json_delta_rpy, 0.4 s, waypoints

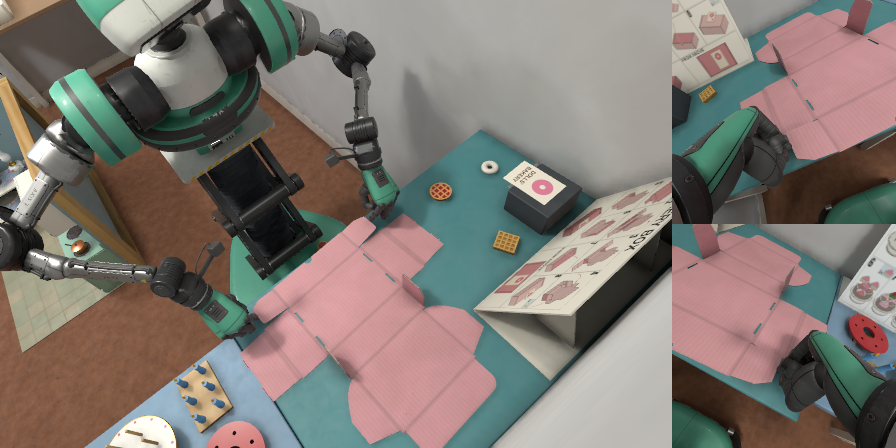R 425 -201 770, -15 27 -95, 99 7 -13, 0, tips 21 44 81, 16 53 126, 6 43 74, -10 40 66, -22 39 60. L 407 176 770, -12 -28 -95, -99 -1 13, 0, tips 21 -44 80, 17 -51 125, 6 -44 74, -10 -40 66, -22 -38 59. Camera 921 -145 1633, -53 23 -82, 60 78 -17

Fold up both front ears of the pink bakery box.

{"right": {"position": {"x": -3.0, "y": 13.3, "z": 11.5}, "rotation": {"roll": 3.6, "pitch": 0.1, "yaw": 0.5}, "thumb": {"thumb_x": 0.0, "thumb_y": 0.1, "thumb_z": 0.0}, "index": {"index_x": 1.1, "index_y": -7.7, "index_z": -2.2}, "middle": {"middle_x": -0.1, "middle_y": -0.3, "middle_z": 0.7}, "ring": {"ring_x": 0.0, "ring_y": 0.2, "ring_z": 0.0}, "little": {"little_x": 0.2, "little_y": 0.3, "little_z": 0.3}}, "left": {"position": {"x": -1.0, "y": -11.0, "z": 11.1}, "rotation": {"roll": -3.9, "pitch": -0.3, "yaw": -0.5}, "thumb": {"thumb_x": 0.0, "thumb_y": 0.6, "thumb_z": 0.1}, "index": {"index_x": 1.1, "index_y": 5.3, "index_z": -2.0}, "middle": {"middle_x": 0.0, "middle_y": -0.4, "middle_z": 0.2}, "ring": {"ring_x": 0.2, "ring_y": 0.1, "ring_z": 0.4}, "little": {"little_x": 0.0, "little_y": 0.0, "little_z": -0.1}}}
